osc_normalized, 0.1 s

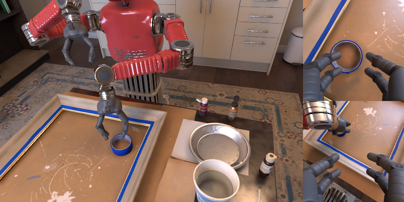R 557 -7 283, 46 27 -85, 51 -86 0, 55, tips 18 -36 147, 18 35 146, -18 35 147, -18 -36 146. L 719 175 69, 37 19 -91, 44 -90 0, 48, tips 18 32 147, 18 -32 147, -18 -32 147, -18 32 147. Camera 1212 536 714, -71 -28 -64, -31 95 -7

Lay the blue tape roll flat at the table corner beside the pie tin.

[0.000, 0.000, 0.000, 0.000, 0.000, 0.000, 0.12, 0.000, 0.000, 0.000, 0.000, 0.000, 0.000, 0.000, 0.000, 0.000, 0.000, 0.000, 0.000, 0.031, -0.015, -0.050, 0.000, 0.000, 0.000, 0.40, 0.000, -0.012, 0.000, 0.000, 0.011, 0.000, 0.000, 0.008, 0.000, 0.000, -0.008, 0.000]
